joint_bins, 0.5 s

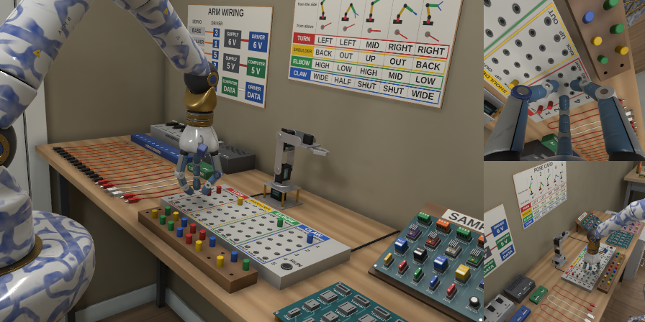R joints -18 32 -6 102 4 45 -110, 515 115 47, 1 0 -100, -50 86 0, 22, tips 0 -19 146, 16 10 147, -16 9 147. Torso joints 502. Base. Camera -33 -687 415, 62 73 -29, 78 -63 7

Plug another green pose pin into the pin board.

145 87 128 205 125 92 112 39 128 128 128 128 128 128 128 128 128 128 128 128 128
